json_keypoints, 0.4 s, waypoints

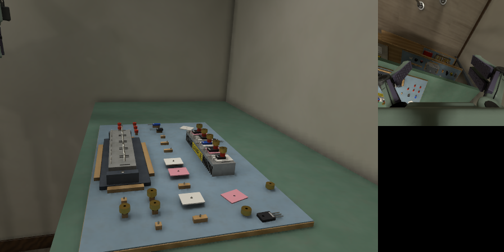R 513 127 231, 0 0 -100, 0 100 0, 120. Base. Camera 487 -837 292, 58 76 -29, 80 -59 5
{"arm": {"points": [513.0, 127.2, 351.2, 513.4, 57.2, 231.3, 513.4, 197.1, 231.2]}, "base": [0.0, 0.0, 0.000]}

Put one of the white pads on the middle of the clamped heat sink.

{"arm": {"points": [515.0, 126.7, 350.2, 515.1, 56.7, 230.2, 515.1, 196.6, 230.1]}, "base": [87.0, -17.9, 0.002]}
